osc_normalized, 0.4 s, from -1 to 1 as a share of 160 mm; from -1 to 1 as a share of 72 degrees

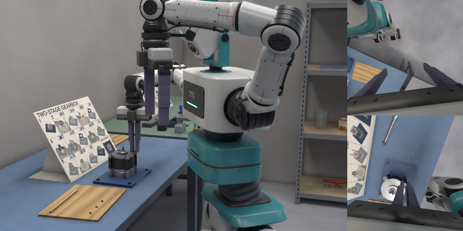R 265 -352 963, 0 0 -100, -89 46 0, 9. L 337 284 1225, 0 0 -100, 0 100 0, 128. Base. Camera 610 1371 1450, -28 -94 -20, -96 28 0

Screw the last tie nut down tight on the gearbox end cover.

[0.003, -0.002, 0.000, 0.004, -0.001, -0.013, 0.62, 0.000, 0.000, 0.000, 0.000, 0.000, 0.000, -1.00, 0.000, 0.000, 0.000]
